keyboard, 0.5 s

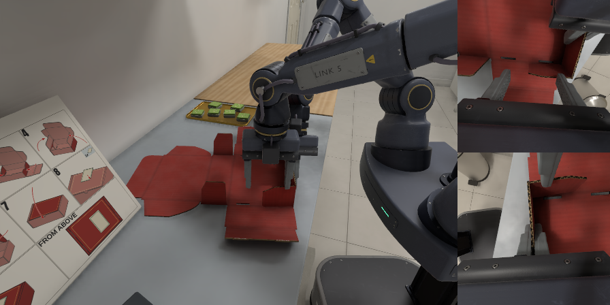R 145 443 565, -4 90 -44, -100 0 8, 3. L 78 392 507, 0 100 0, 100 0 -8, 74. Base. Camera 468, -1 53 85, 100 2 0

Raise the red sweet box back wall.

R> d1 f7 w1 x3 L> a25 r24 w1
